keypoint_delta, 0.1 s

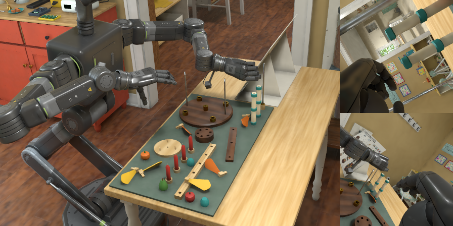R -99 694 1304, 42 86 30, 79 -51 34, 96, tips 15 -12 123, 21 106 124, 4 106 125, -13 107 122, -28 104 102. L 289 770 1540, 93 19 31, -32 0 95, 9, tips 17 -30 107, 18 -64 108, 6 -43 74, -10 -40 66, -22 -39 60. Base. Camera 955, -4 52 86, 100 8 0

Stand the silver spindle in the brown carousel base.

R500500500 L506516502499490505502492497t500501499i499501500m500500500r500500499l500500500
